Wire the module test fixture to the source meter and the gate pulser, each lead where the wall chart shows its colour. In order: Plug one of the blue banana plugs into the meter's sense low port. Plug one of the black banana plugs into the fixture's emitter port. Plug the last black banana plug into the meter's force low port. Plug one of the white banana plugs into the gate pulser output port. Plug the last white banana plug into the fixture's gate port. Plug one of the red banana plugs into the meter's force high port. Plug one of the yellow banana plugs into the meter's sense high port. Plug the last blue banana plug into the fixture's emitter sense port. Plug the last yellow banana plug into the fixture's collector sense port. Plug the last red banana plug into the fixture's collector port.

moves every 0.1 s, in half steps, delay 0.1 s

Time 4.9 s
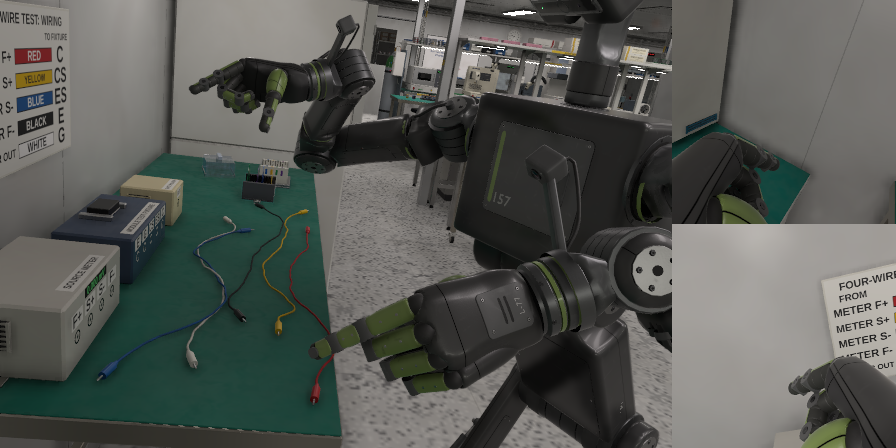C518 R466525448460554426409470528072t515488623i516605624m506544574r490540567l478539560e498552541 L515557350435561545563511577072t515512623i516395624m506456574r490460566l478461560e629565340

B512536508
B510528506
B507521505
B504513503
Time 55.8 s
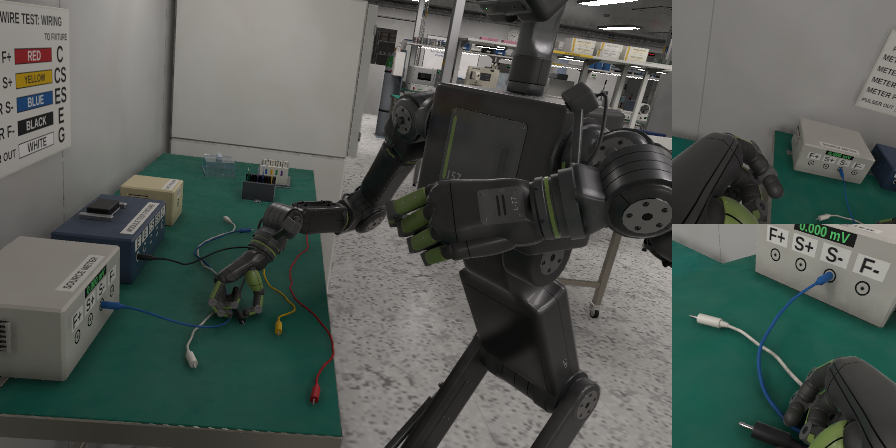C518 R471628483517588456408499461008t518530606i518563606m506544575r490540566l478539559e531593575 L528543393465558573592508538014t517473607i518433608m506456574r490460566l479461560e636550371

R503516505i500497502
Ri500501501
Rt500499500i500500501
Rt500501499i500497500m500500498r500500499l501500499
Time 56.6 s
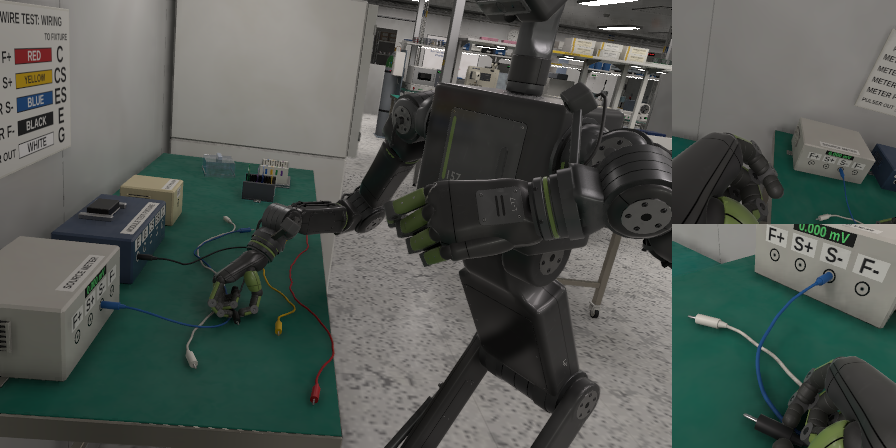C518 R470629483517588456408499461001t518536605i519561606m506544572r490540565l479539558e531593574 L528544393465558573592508538014t517473607i518433608m506456574r490460566l479461560e636550371

Rm500500497
Rt501505498i501492498m500500497r500500497l500500498
Rm500500497r500500497l500500498
Rm500500497l500500498
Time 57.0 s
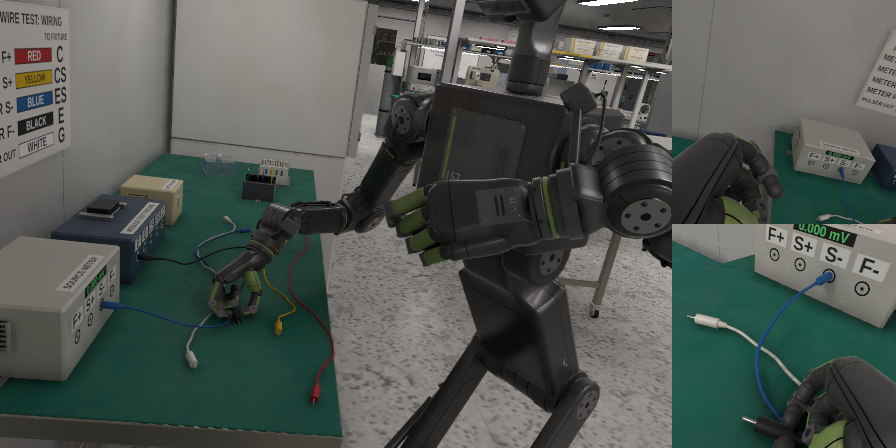C518 R470629483517588456408499461000t518537604i519560606m506544568r490540561l479540554e531593574 L528544393465558573592508538014t517473607i518433608m506456574r490460566l479461560e636550371

Rt500505498m500500497r500501497l500501498
Rm500500497
Rl500501499
Rm500501498r500501499l500501499
hold
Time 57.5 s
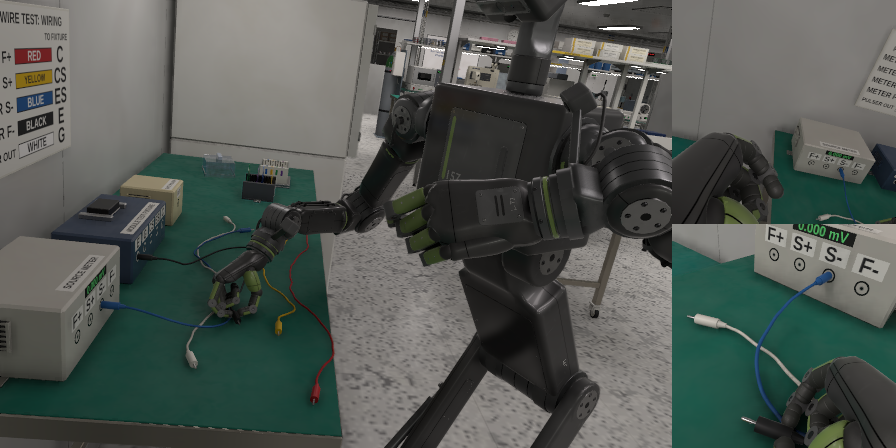C518 R470629483517588456408499461000t518537604i519560606m506544563r490541557l478541551e531593574 L528544393465558573592508538014t517473607i518433608m506456574r490460566l479461560e636550371

hold
R508494507498510491500r500501499
R507476506496522486500
R498468501491530487500t501506498i501491497r499501499
R488470499491532487500t501507497r499501499
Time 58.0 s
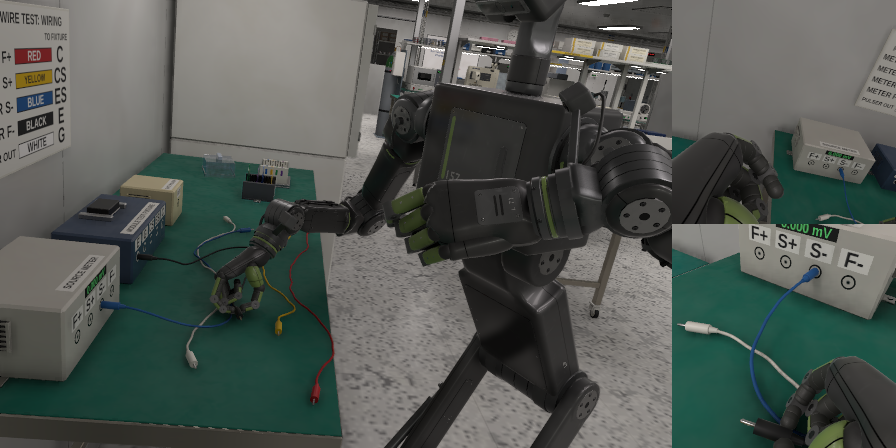C518 R471626484518586452404504472000t518537605i519559607m506545563r490542556l478541551e533594573 L528544393465558573592508538014t517473607i518433608m506456574r490460566l479461560e636550371

R482476497492532485500t500504498i500494497
R479482494492532485500t501502499i500497498
R479486494492532485500
R477488493492532485500
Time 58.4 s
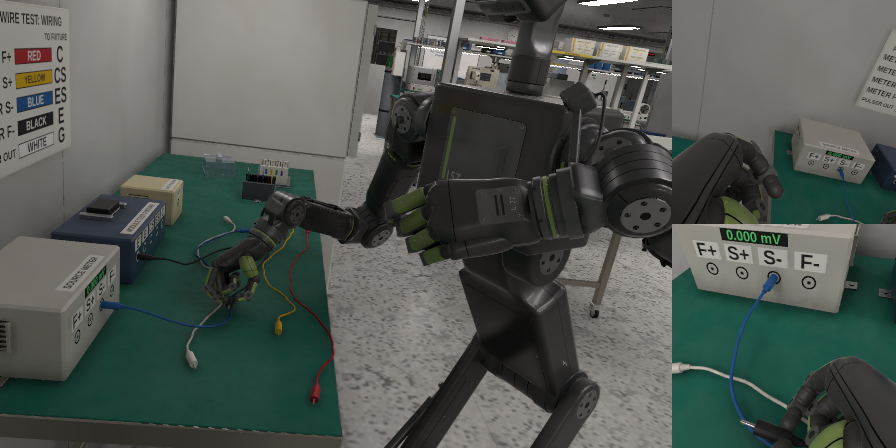C518 R467621482514581443401513495001t518536605i518558607m506545563r490543556l478541551e536599565 L528543393465558573592508538014t517473607i518433608m506456574r490460566l479461560e636550371

R477490493492532485500t500504499i500496499m500500501r500500501l500500501
R476490495491532487500
R476492495491532487500
R479492494492532485500i501495498m500500499r500501499
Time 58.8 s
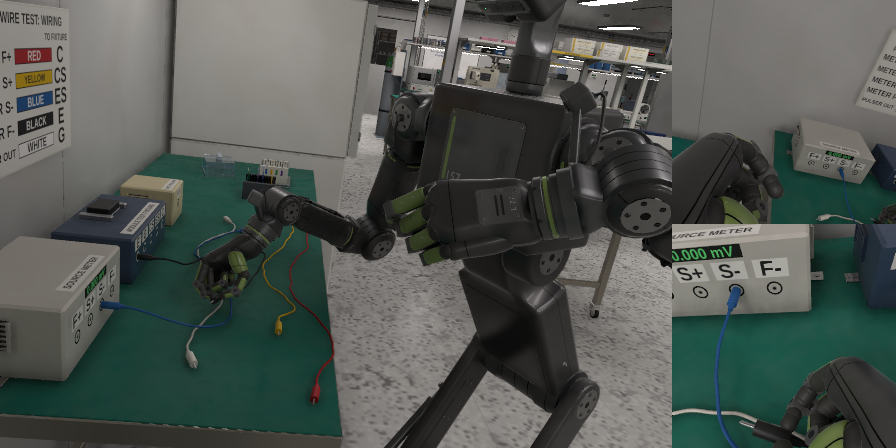C518 R461619480507576435405524518001t517536606i518558608m506545564r490543557l478541551e536603555 L528544393465558573592508538014t517473607i518433608m506456574r490460566l479461560e636550371

R477492493492532485500t501505498l500500499
R477492493492532485500e483504464
R477492493494532486500i501495497e475498478
R477490493494534486500t501506497e470496483
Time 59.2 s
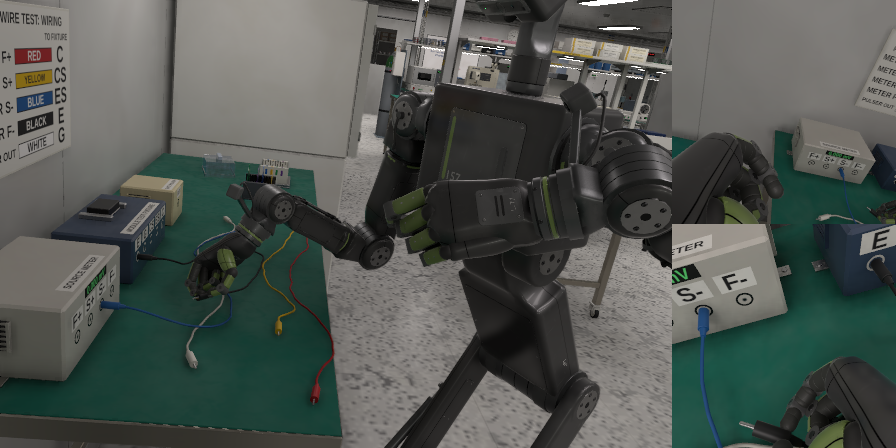C518 R456617478498571430415536539001t517536606i518558608m506545563r490543556l478541551e535604545 L528544393465558573592508538014t517473607i518433608m506456574r490460566l479461560e636550371

R477490493492534485500e470496483
R477492493492532485500e470496483
R477490493491532487500e470494481
R477492493491532487500e475494472
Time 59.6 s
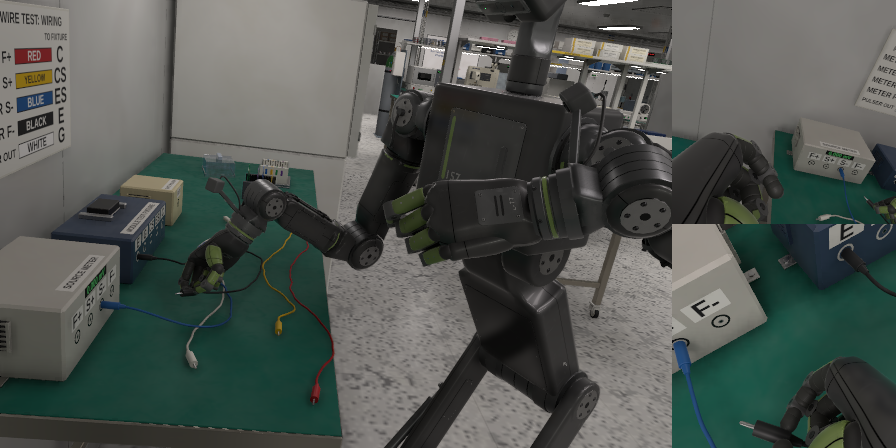C518 R450615476487568428432547556000t517536606i518558608m506545562r490543556l478541551e528603541 L528544393465558573592508538014t517473607i518433608m506456574r490460566l479461560e636550371

R477492493492532485500e473494469
R477494493492532485500e469490477
R474496495492532485500e466488482
R472498496492532485500e466486482
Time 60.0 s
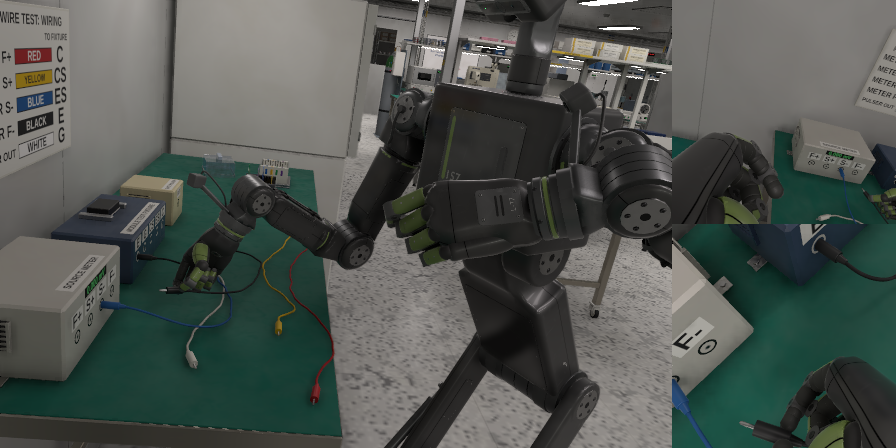C518 R444614474476565428453557567000t517536606i518558608m506545562r490543556l478541551e522602535 L528544393465558573592508538014t517473607i518433608m506456574r490460566l479461560e636550371

R470502495492532485500e466486482
R468506495492532485500e466484482
R464514496491532487500e472486475
R461518497491530487500e473486478
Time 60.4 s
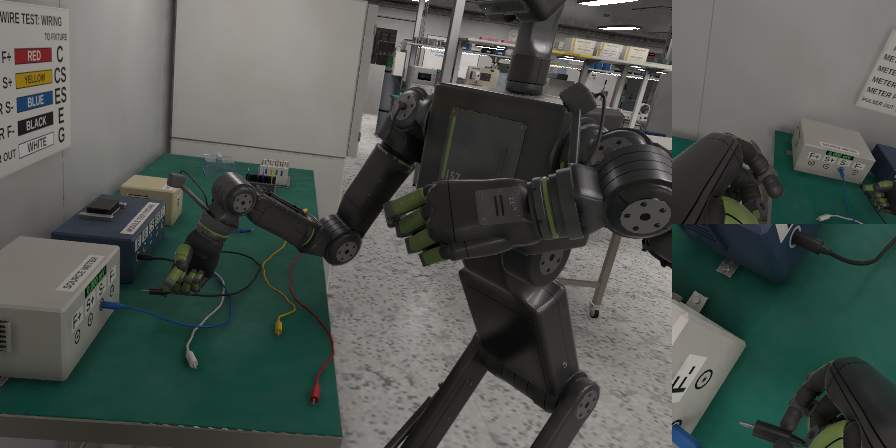C518 R437615473466564431477565572000t517536606i518558608m506545562r490543556l478541551e514599531 L528544393465558573592508538014t517473607i518433608m506456574r490460566l479461560e637549371

R465518498491526487500e471484485
R473514500495522490500t500506497i501494497e477486487
R485508502497512495500t501506497
hold
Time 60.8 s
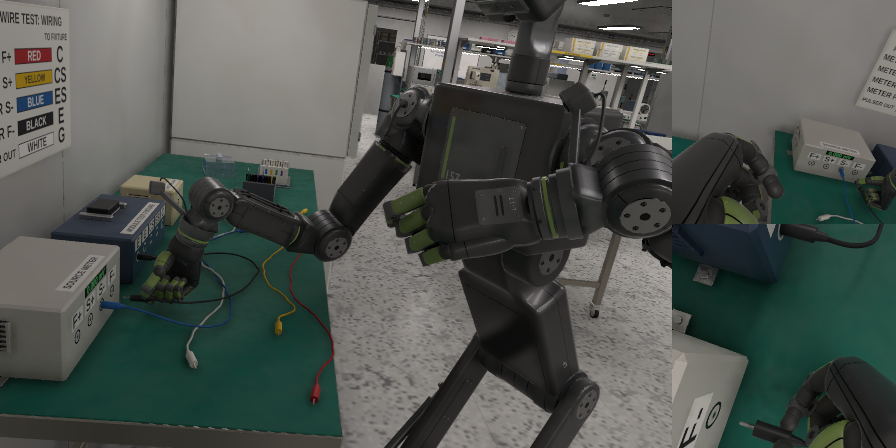C518 R429619472458564435496570571000t517536606i518558608m506545562r490543556l478541551e509595527 L528544393465558573592508538014t517473607i518433608m506456574r490460566l479461560e637549371

Rt501504498i501495498
Ri501496498
R499498502500502500500m500500501l501500501
R496494501499504504500r500500501
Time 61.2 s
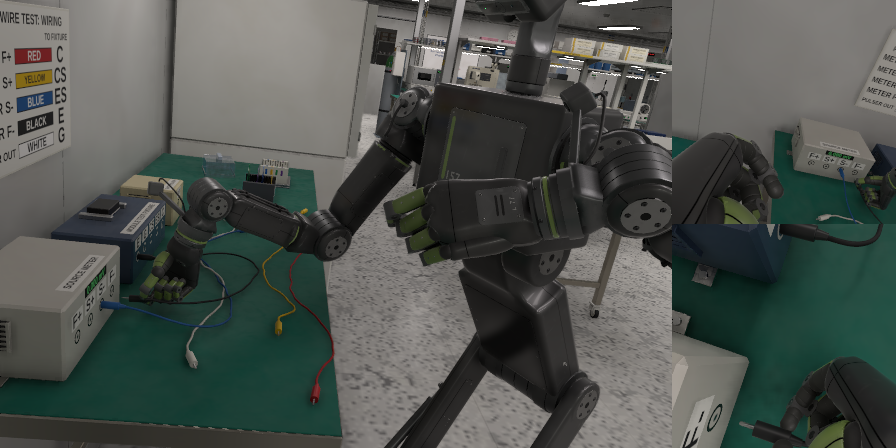C518 R429619472458564435496570571001t517536606i519558608m506545562r490543556l478541551e508595527 L528544393465558573592508538014t517473607i518433608m506456574r490460566l479461560e637549371

R492488500498508506500
R494486500500508506500
R494488500500506506500
Ri501495497r500500499
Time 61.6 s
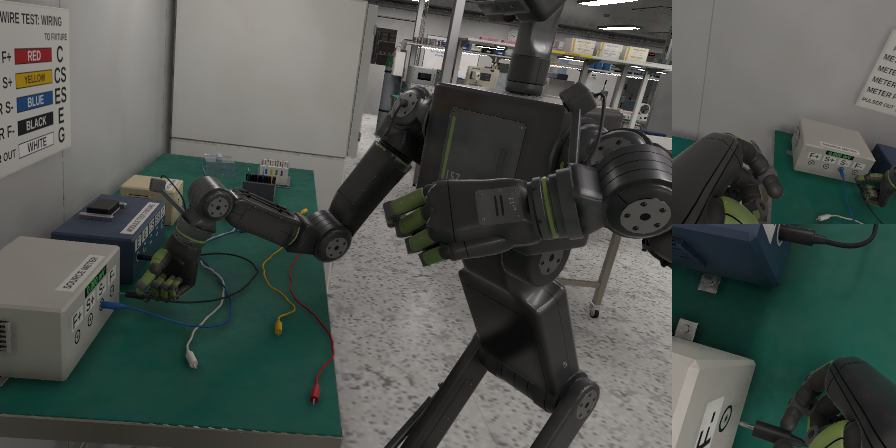C518 R427617472452562437497570571001t517536606i519558608m506545563r490543557l478541551e509595526 L528544393465558573592508538014t517473607i518433608m506456574r490460566l479461560e637549371

R499496502t501505498m500500499l500500499
hold
hold
R497498503499500496500
R493496502500500492500
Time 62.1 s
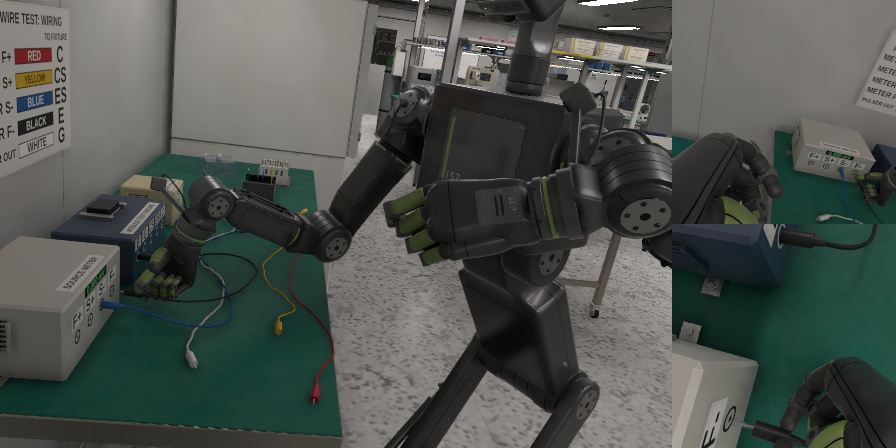C518 R427617472451561438497570571001t517536606i519558608m506545563r490543556l478541551e509595525 L528544393465558573592508538014t517473607i518433608m506456574r490460566l479461560e637550371

R489496503
R489498503
R489500503
R489498501
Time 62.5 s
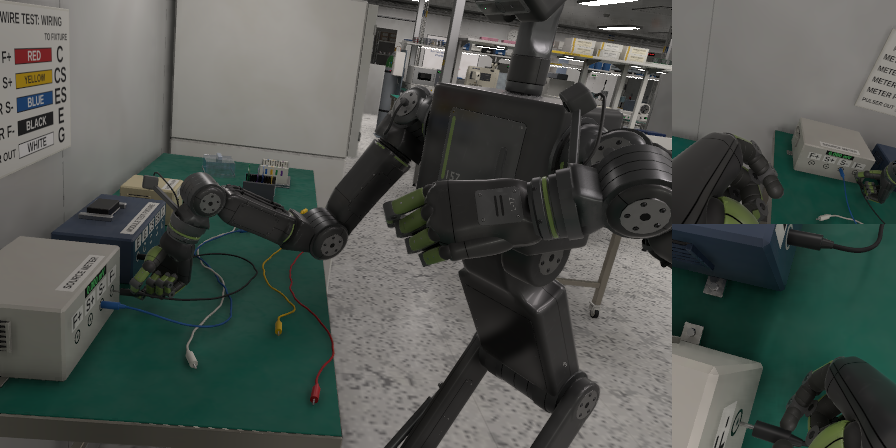C518 R425617472454563438499570571001t517536606i519558608m506545562r490543556l478541551e506593524 L528544393465558573592508538014t517473607i518433608m506456574r490460566l479461560e637550371

R493496502
hold
Ri501494497
Rt501506497
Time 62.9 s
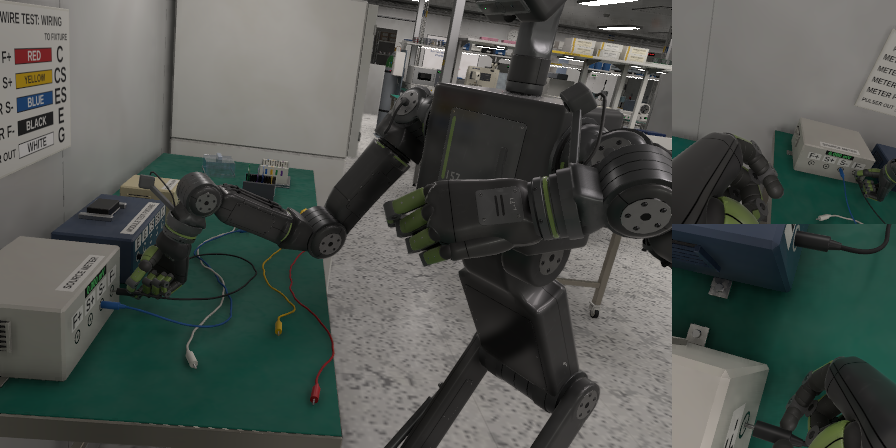C518 R424617472454563438499570571001t517536606i519558608m506545562r490543556l478541551e505593524 L528544393465558573592508538014t517473607i518433608m506456574r490460566l479461560e637549371

Rt501508496i501492496m500500501l501500501
R498500501t502514493i502487493r500500501
R496500501t502518489i503483489
R493498502t503518489
R491496502r500500499
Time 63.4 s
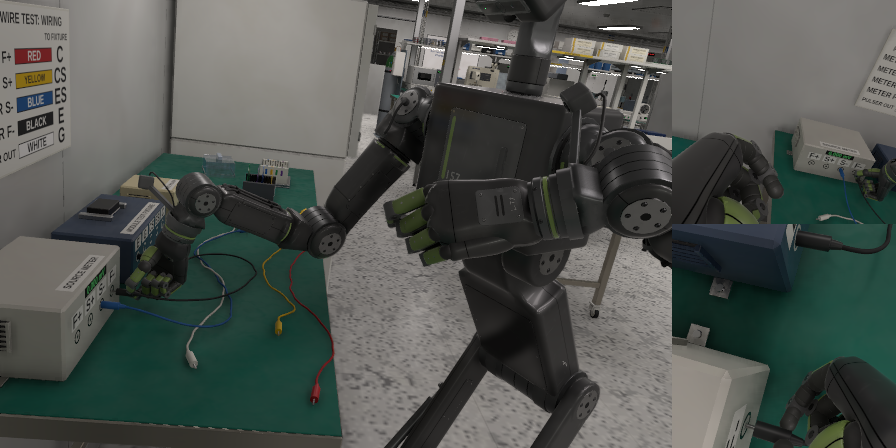C518 R423617472454563438500570571000t517537606i519558608m506545563r490543557l478541551e505593523 L528544393465558573592508538014t517473607i518433608m506456574r490460566l479461560e637550371

R489494501t503516491i503484490m500500499l500500499
R485494500t503518489i503482488
R483494501
R481494501
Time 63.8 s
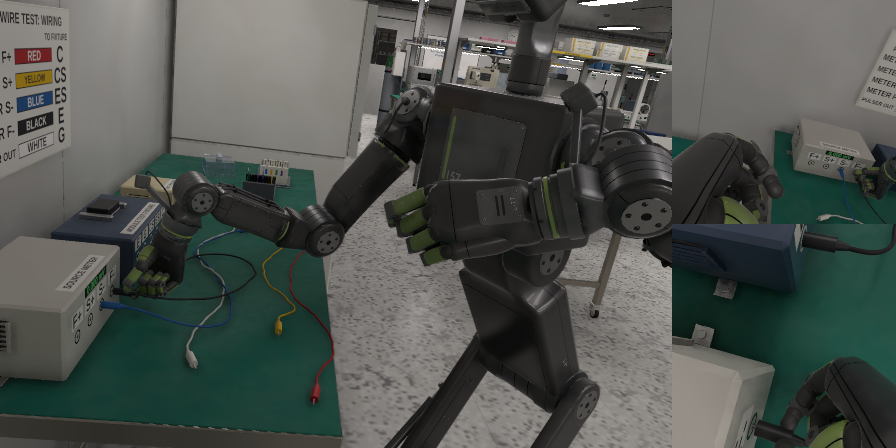C518 R422617472454563438500570571000t516537606i518558608m506545563r490543556l478541551e504592523 L528543393465558573592508538014t517473607i518433608m506456574r490460566l479461560e637550371

hold
hold
hold
R493496502
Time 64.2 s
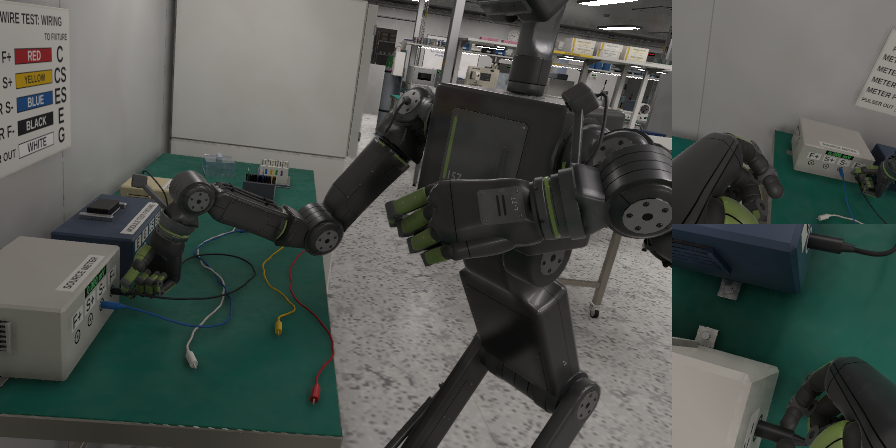C518 R421616472454564438500570572000t516537605i518559608m506545562r490543556l478541551e503591522 L528543393465558573592508538014t517473607i518433608m506456574r490460566l479461560e636550371

R497498503
R499498502
R503500503
hold
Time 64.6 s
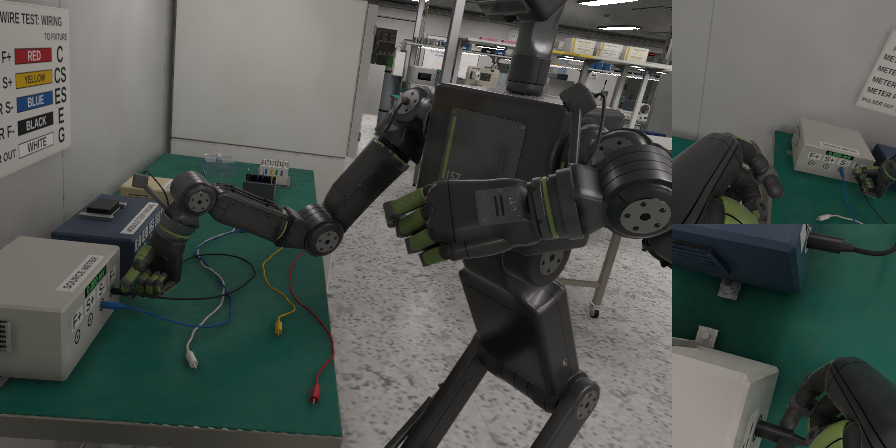C518 R421617472454563438500570571000t516537606i519558608m506545562r490543556l478541551e503591522 L528544393465558574592508538014t517473607i518433608m506456574r490460566l479461560e636550371

R503500503
Rt503516491i503484490
Rt502512494i502488493l500501500
Rt502509495i502490494m500501499
R499500502t502505497i501494496m500500502r500499501l500500501
R497500503t501498500i500501498m500499506r500497504l501498505
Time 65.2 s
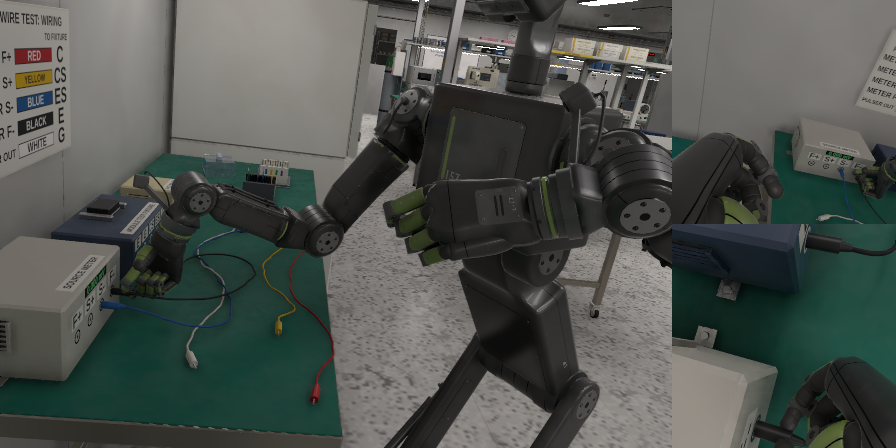C518 R421617472454563438499570571000t517537606i519558608m506545562r490543556l478542551e504592523 L528544393465558573592508538014t517473607i518433608m506456574r490460566l479461560e637549371

R497496503t501493502i499507500m500498511r500499506l501498506
R500494506t501492502i499508500r500498508l501498507
R506492508t500492502m500500506
R511490512t500497499r500499504
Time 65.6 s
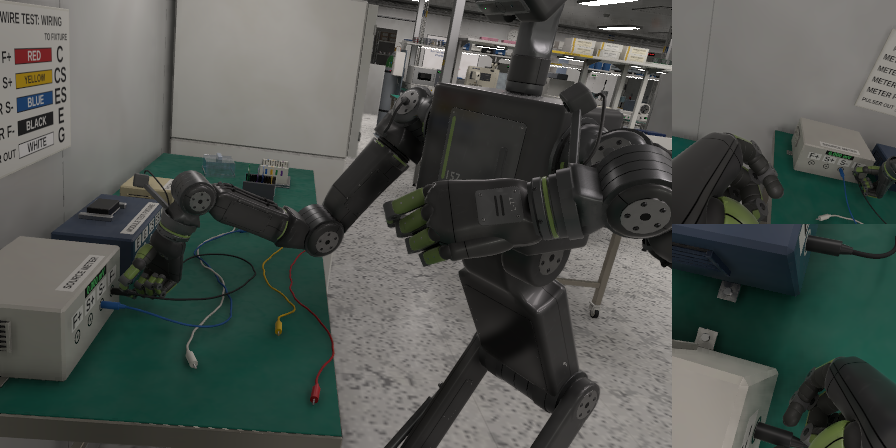C518 R421616472454563438500570571009t518530608i518565607m506543572r490540563l479539557e504592523 L528544393465558573592508538014t517473607i518433608m506456574r490460566l479461560e637550371

R511488512l500500501
R509490511l500500501
R504494507i500499500
hold
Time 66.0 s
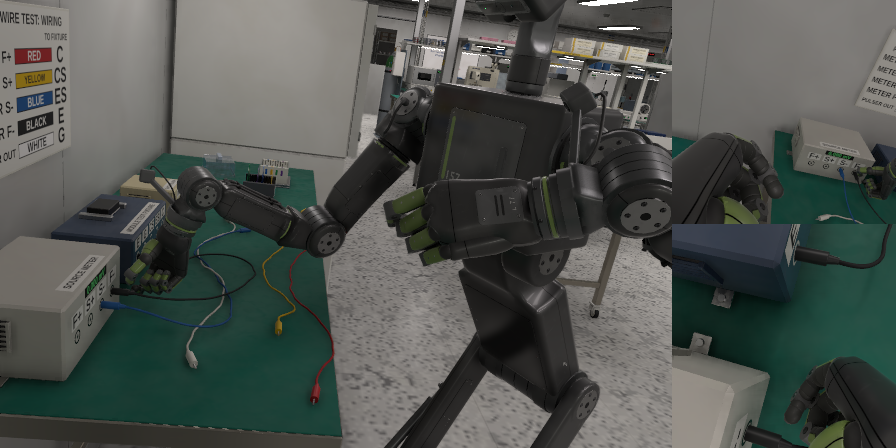C518 R423614474453563438499570571012t518528606i517566607m506544574r490540566l478539559e505593524 L528544393465558573592508538014t517473607i518433608m506456574r490460566l479461560e637549371

hold
R501498502
R503494503t500498500i500502500
R516480511502500501500
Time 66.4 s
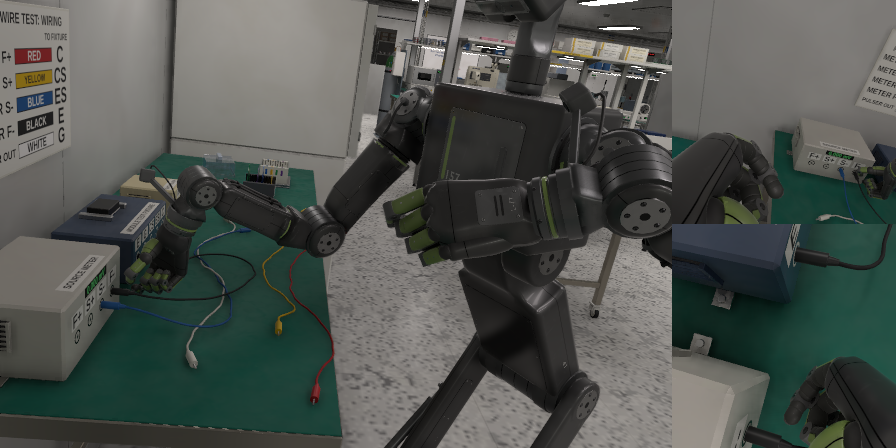C518 R423614474454563438499570571012t518528606i518565607m506544574r490540566l478539560e505593525 L528544393465558573592508538014t517473607i518433608m506456574r490460566l479461560e637549371

R530462517506500502500e500502515
R546448522513502504500
R556446529520504504500
R546464555520510502500
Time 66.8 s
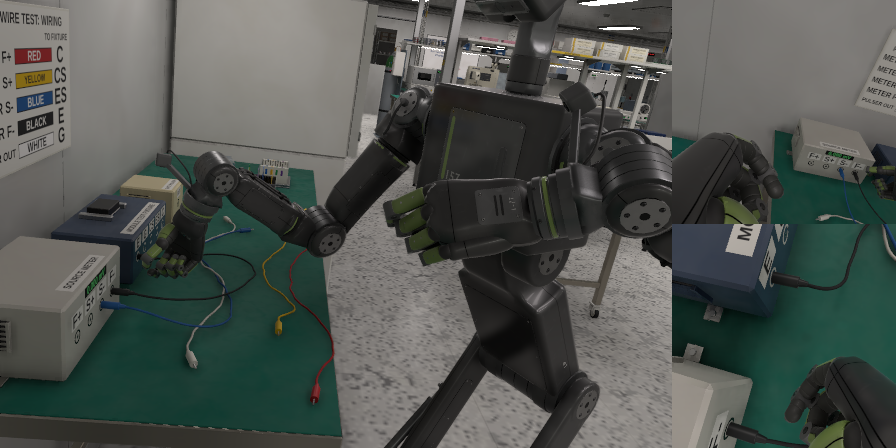C518 R431606478452566443499565576014t518526606i518567607m506544574r490540566l478539560e505593527 L528544393465558573592508538014t517473607i518433608m506456574r490460566l479461560e637550371

R528482583518516497500e511508526
R512494595514516496500e541522472
R506504600512516493500t499500500e561526434
R508512600513518491500e550518442
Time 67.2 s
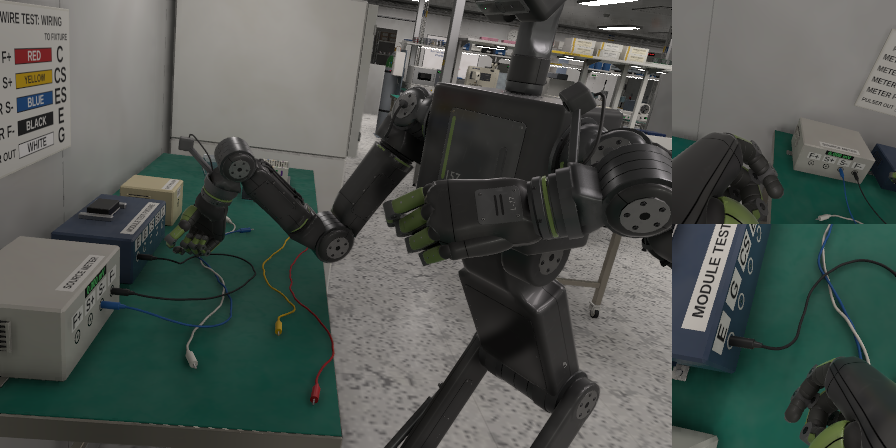C518 R436602496448573456508555583014t518526606i518567607m506544574r490540566l478539560e510596528 L528544393465558573592508538014t517473607i518433608m506456574r490460566l479461560e637550371

R508510602512518493500e528508469
R505508604512518493500e514506487
R505508606512520493500e504502499
R503508603512518493500e499502510
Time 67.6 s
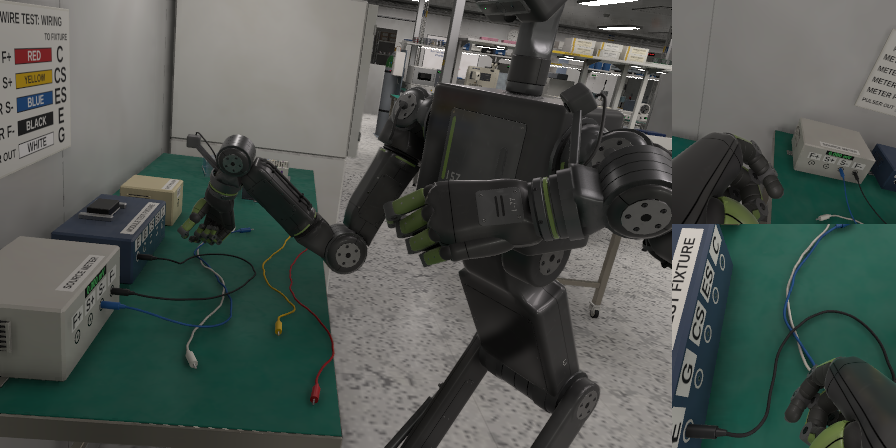C518 R437604518447579470522547585014t517526606i518567607m506544574r490540566l478539560e517599520 L528544393465558574592508538014t517473607i518433608m506456574r490460566l479461560e637550371

R504508601512518493500e496500513
R504508601510518493500e493500523
R504508601510518493500
R504506601512518493500
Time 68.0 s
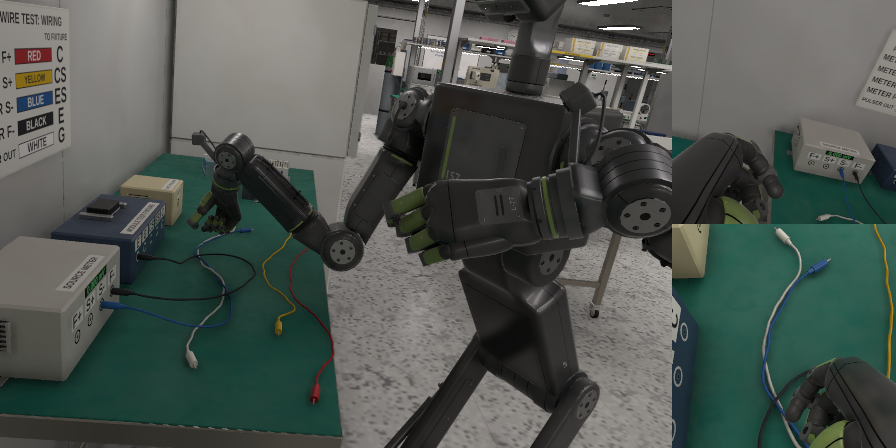C518 R438606538448583482534540585014t517526606i518567607m506544574r490540566l478539560e517599523 L528544393465558573592508538014t517473607i518433608m506456574r490460566l479461560e637550371

R505506599512518495500
R506508602512518495500
R504508601510518493500
R502506601510518493500e480490513
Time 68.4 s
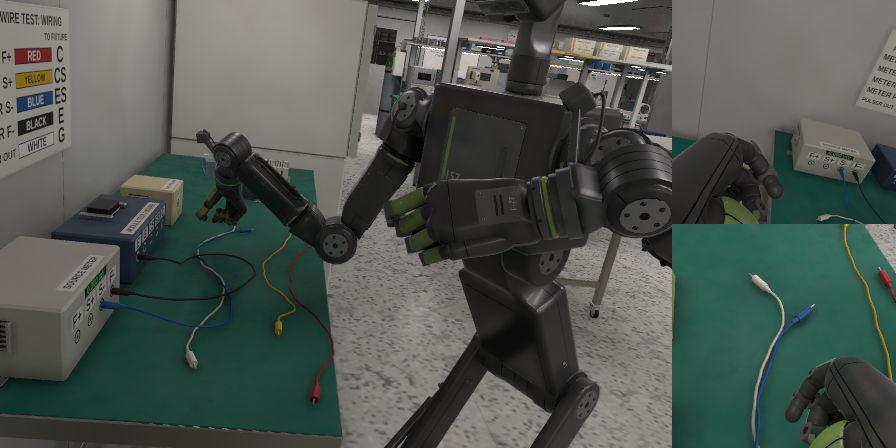C518 R439608563451587498549529582014t517526606i518567607m506544574r490540566l478539560e515599532 L528544393465558573592508538014t517473607i518433608m506456574r490460566l479461560e637550371

R505506599512518493500e475488486
R505506597512518493500e470484481
R505508597512518495500e468482497
R505508599512518495500e472482523
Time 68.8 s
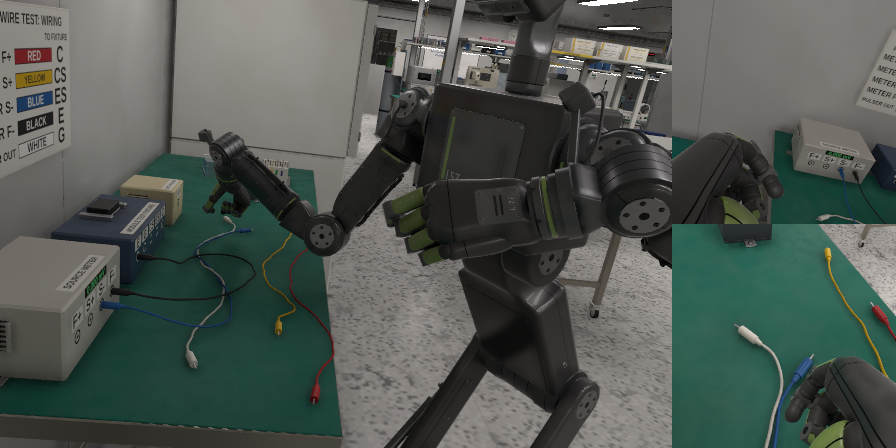C518 R440609585456589511561520577014t517526606i518567607m506544574r490540566l478539560e509596533 L528544393465558573592508538014t517473607i518433608m506456574r490460566l479461560e636550371

R505508599512518493500e477484543
R503512590510518493500e480484546
R502518578510518493500e483484543
R503524561512518493500
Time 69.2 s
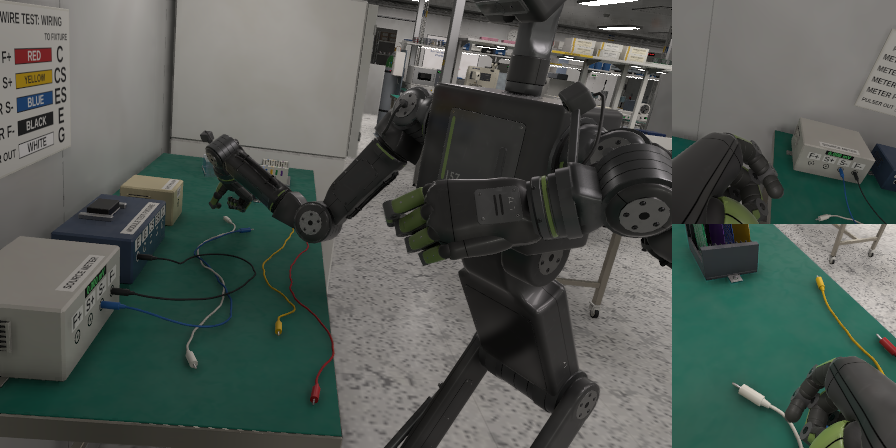C518 R441612606464590524572510569014t517526606i518567607m506544574r490540566l478539560e504592541 L528543393465558573592508538014t517473607i518433608m506456574r490460566l479461560e636550371

R503530547512518493500
R503532534510516495500
R501526525509514496500
R500516515505508497500
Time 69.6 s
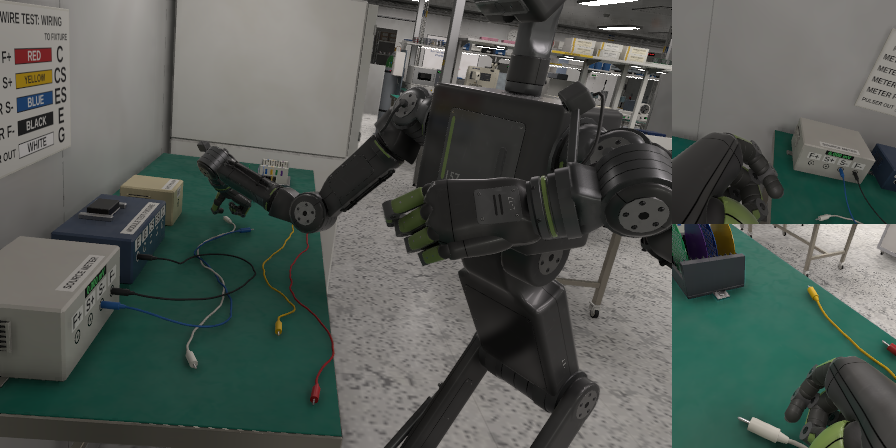C518 R441619616472589536580501560014t517526606i518567607m506544574r490540566l478539560e501589547 L528544393465558573592508538014t517473607i518433608m506456574r490460566l479461560e636550371

hold
hold
R502496499
R504498499t500504500i500496500
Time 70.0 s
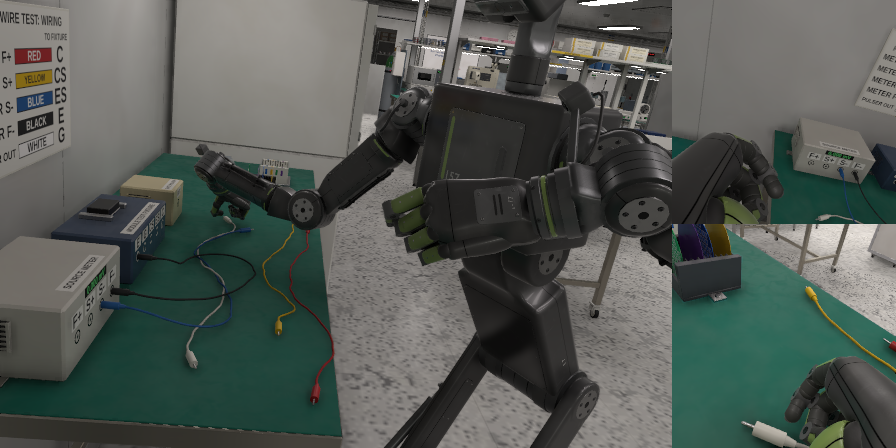C518 R441620618473589538581500558014t517526606i518567607m506544574r490540566l478539560e499588548 L528544393465558573592508538014t517473607i518433608m506456574r490460566l479461560e636550371

R508510507502502501500t500503499i500497499
R510524515502504501500t500503500i500497500
R510528515499504502500t501503499i501497499l500500499
R509526513499502502500t500501501i500499501l501500500
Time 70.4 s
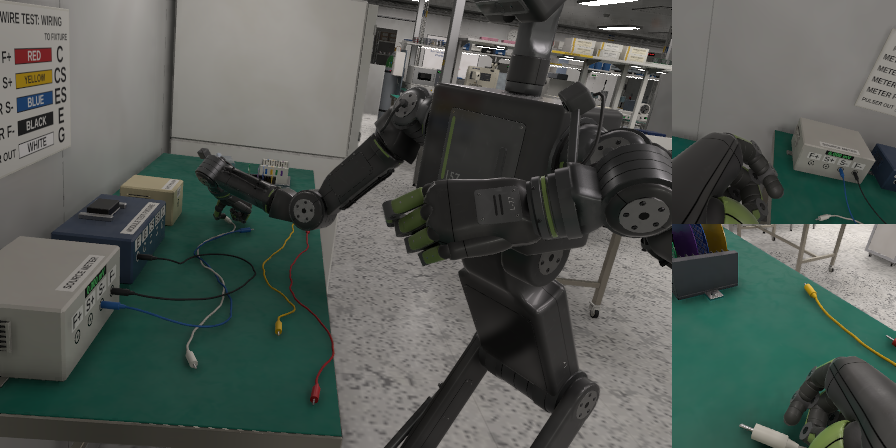C518 R442624620474588539582500557010t517529606i518564607m506544574r490540566l478539560e500588549 L528544393465558573592508538014t517473607i518433608m506456574r490460566l479461560e636550371

R507524506t500502499i500497499r500500499l501500499
R506518502t500499501i500501501r500500501l500500501
R504516499i500501501
R502516499t500500501r500500501
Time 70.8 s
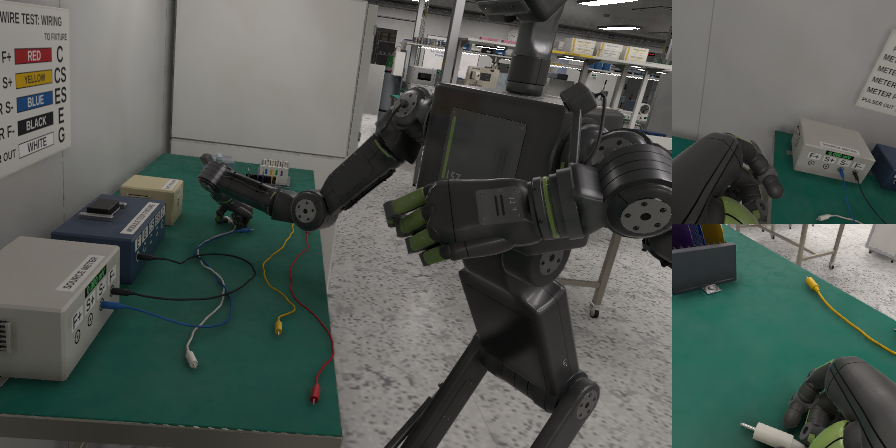C518 R443627621473588540583500556008t518530606i518562606m506544574r490540566l479539559e501589549 L528544393465558573592508538014t517473607i518433608m506456574r490460566l479461560e636550371

Ri499502502
hold
Ri499497502
R502512501
R502508501i500496501
Ri500496501
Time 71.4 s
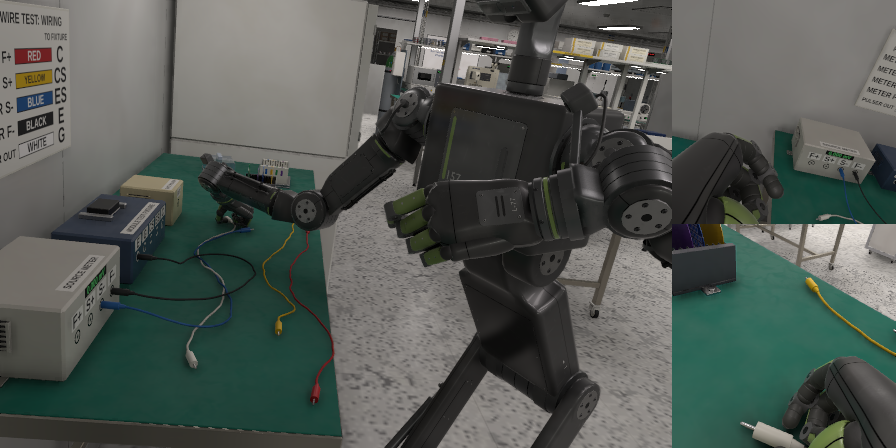C518 R443627621473588540583500556007t518530606i518561607m506544574r490540567l478539560e501589550 L528544393465558574592508538014t517473607i518433608m506456574r490460566l479461560e636550371

Ri500496501
R499508498i500496501
Ri500495500
Ri501495500
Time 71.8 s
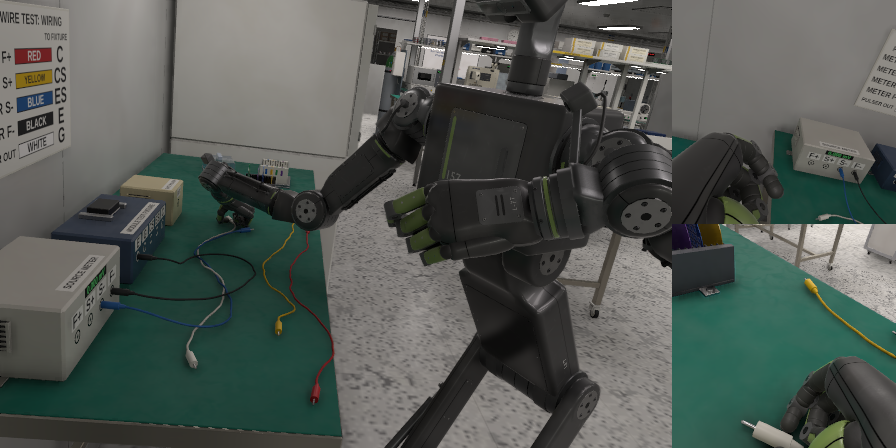C518 R444627621474588540583500556006t518530606i518558608m506544574r490540567l478539560e501589550 L528543393465558574592508538014t517473607i518433608m506456574r490460566l479461560e636550371

Ri501495500
Ri500499500
Rt500504499i500498499r500500499l501500499
R497506497t500508497i501495497m500500497r500500497l501500497
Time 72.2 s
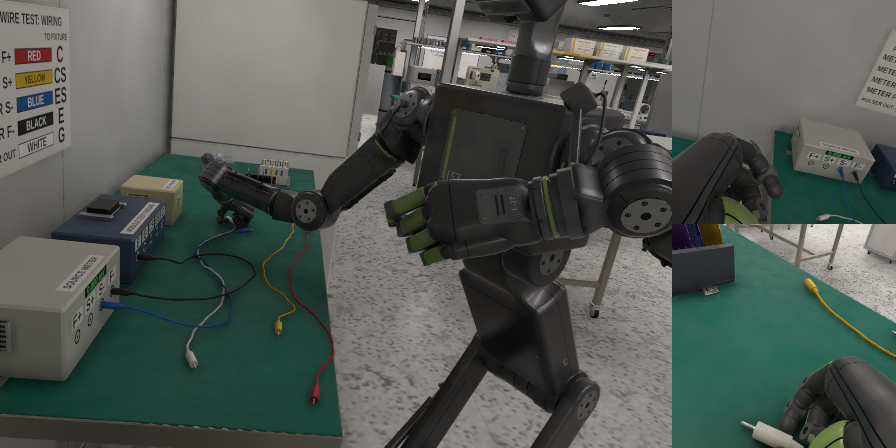C518 R444627621473588540583500556004t518530606i519555608m506544574r490540567l478539560e501589550 L528543393465558573592508538014t517473607i518433608m506456574r490460566l479461560e636550371

R499488498496494501500t500510496i501492495
R498466499493484504500t500508496m500500497r500500497l501500497
R496456501490476507500t501506497i502491496m500500497r500500497l501500497
R495462496485472508500t500503499i501494498m500500497r500500497
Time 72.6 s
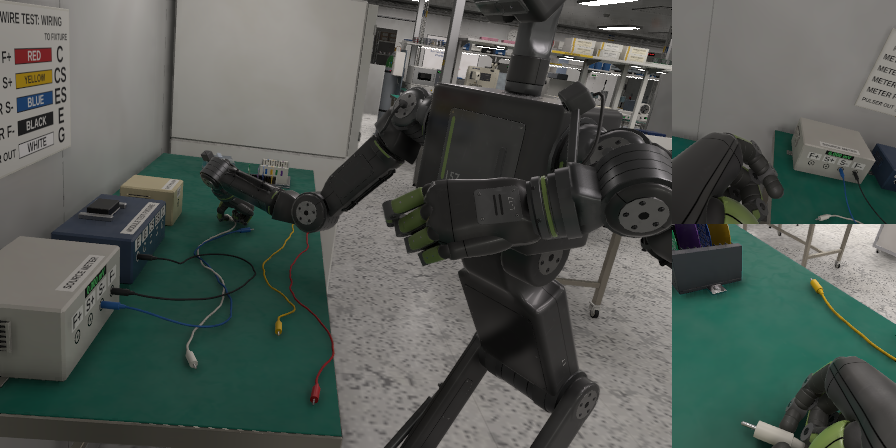C518 R443624621470589535579502561001t518534606i519556607m507544571r490540564l479539557e502590549 L528544393465558573592508538014t517473607i518433608m506456574r490460566l479461560e636550371

R491472495485470508500t500502499m500500497r500500497l500500498
R489478495487468509500m500500497r500500497l500500498
R487482494487468509500m500500497l500500498
R487486494485470508500m500500497r500501498l500501498
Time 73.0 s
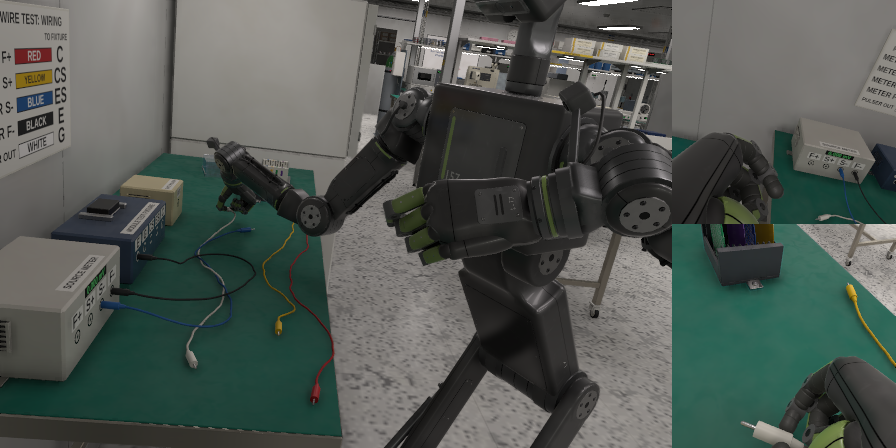C518 R440618619459590518564514576001t518534606i518556608m507544567r490540560l479539554e505592549 L528543393465558573592508538014t517473607i518433608m506456574r490460566l479461560e636550371

R487486496485470508500
R487488496485470508500
R485488494485468508500m500501499r499501499l500501499
R483490493487468509500
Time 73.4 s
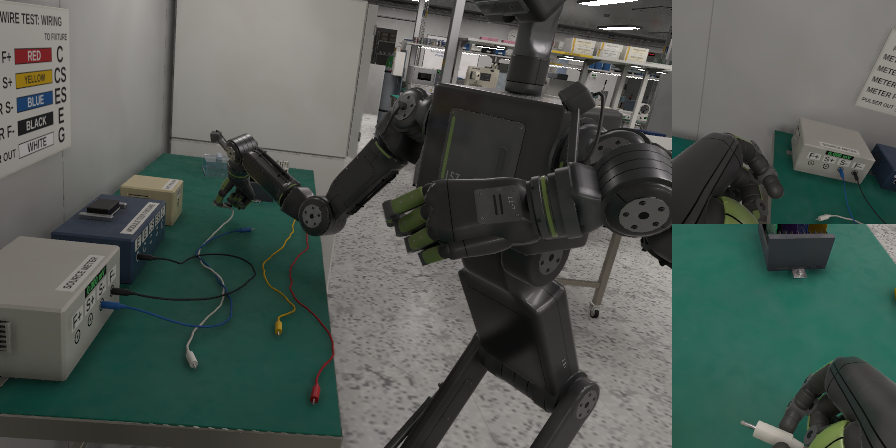C518 R436615617453588497544526586001t518534607i518556608m507544565r491540558l479540552e506592551 L528543393465558573592508538014t517473607i518433608m506456574r490460566l479461560e636550371

R480492496486470511500
R478494496485470510500r500502499
R474498495485470508500
R468502495485470508500
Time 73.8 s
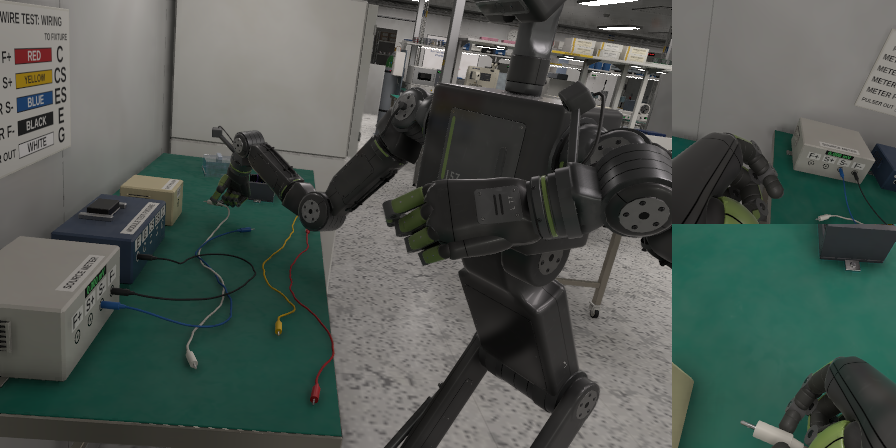C518 R432614615450583476520538590002t518534607i518556608m507545564r490541557l478541552e505590555 L528543393465558573592508538014t517473607i518433608m506456574r490460566l479461560e636550371

R461512497488472507500
R457518498490476507500t500503498i501493496
R459520498490482505500t501504497i502492495m500500499
R469516499493488504500t501505497i502491495l500501499
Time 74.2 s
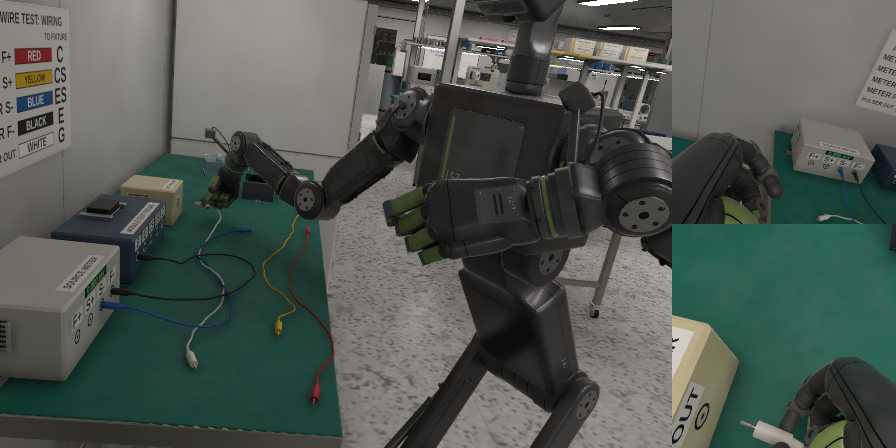C518 R425616613453579459501547588002t518534607i518556608m507545564r490543557l478541552e502585561 L528543393465558573592508538014t517473607i518433608m506456574r490460566l479461560e636550371

R484508499t500506497i502491495r500500499
R496500499499498502500t500505497
Rt500502499i501494497
Ri500494497
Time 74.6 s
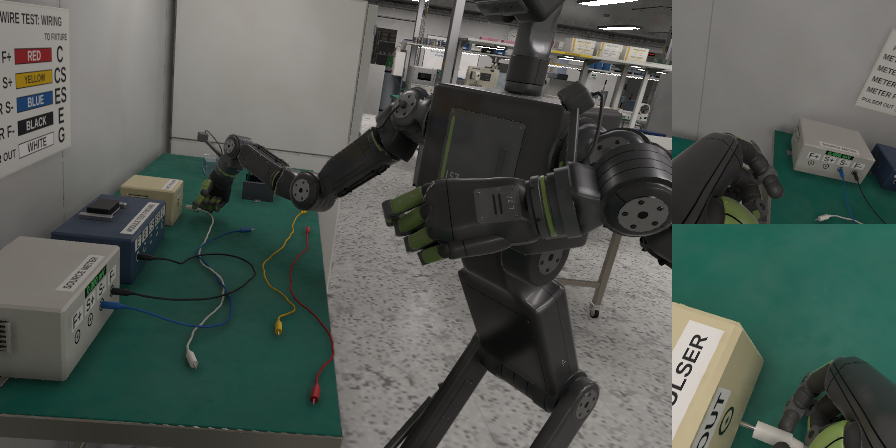C518 R419619613455575452493551586001t518534606i519555608m507545563r490543556l478542551e499582563 L528543393465558573592508538014t517473607i518433608m506456574r490460566l479461560e636550371

R502498501l500500501
hold
hold
R500492500501498498500
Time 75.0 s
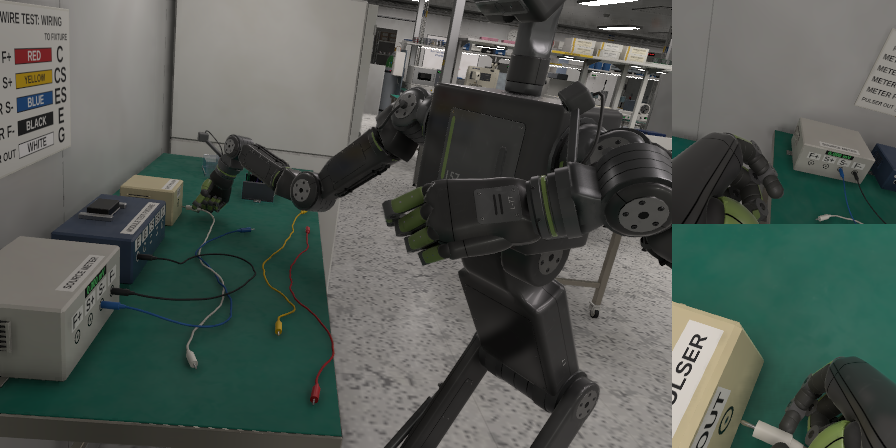C518 R419619613455575452493551586002t518533607i519556608m507545563r490543556l478542551e499582563 L528543393465558573592508538014t517473607i518433608m506456574r490460566l479461560e636550371

R498486499501496498500
R498484499501494498500
R496486499
R494490500501498498500
